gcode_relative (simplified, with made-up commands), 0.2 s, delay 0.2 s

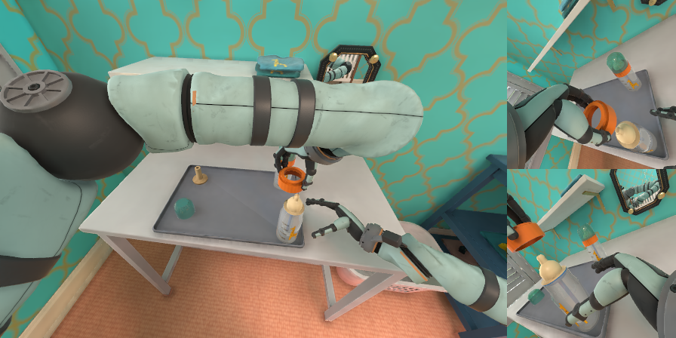R 464 -195 98, 18 95 -26, 98 -19 0, 81, tips 13 -10 103, 18 89 104, 3 90 105. L 486 -128 227, 1 0 -100, -88 -47 -1, 52, tips 13 -6 104, 18 -71 105, 3 -71 105. Camera 217 -12 489, 75 -8 -66, -9 -100 2

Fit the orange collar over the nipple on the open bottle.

T2 G91 G1 X-0.8 Y-0.8 Z-0.9 A0.0 B0.0 C0.0 S37.7
T2 M100 (thumb) -0.3 5.3 1.2
T2 M100 (index) 1.0 -3.7 0.2
T2 M100 (middle) 0.0 -3.6 0.0
